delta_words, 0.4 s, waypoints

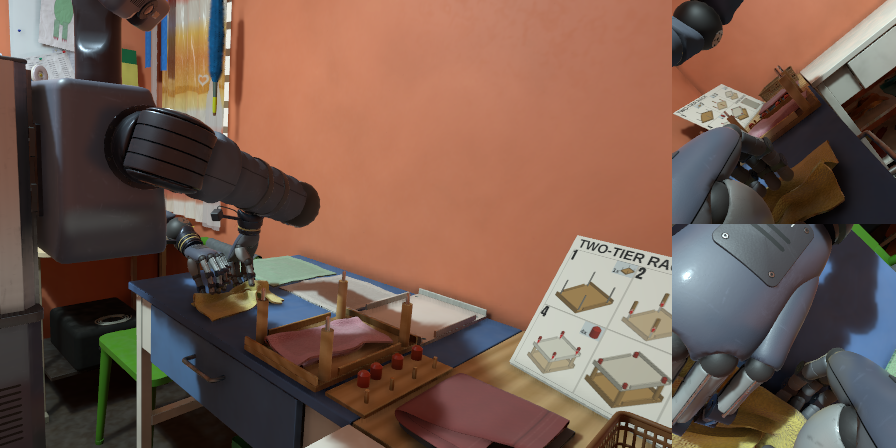R -208 399 1221, 35 86 -36, -60 50 62, 37, tips 15 21 124, 21 73 125, 4 73 125, -13 73 122, -28 75 109. L -286 399 1145, 35 87 -36, -60 50 62, 37, tips 15 -21 125, 21 -73 125, 4 -73 125, -13 -73 122, -28 -75 109. Base. Camera 432, 1 18 98, 100 -7 0

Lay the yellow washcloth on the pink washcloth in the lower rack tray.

R left 9 up 19 away 8 tipaway 2 tipleft 2 open 9t500494500i500505500m500505500r500505500l500506500 L left 8 up 18 away 8 tipaway 2 tipleft 2 open 8t500504500i500496500m500495500r500494500l500495500
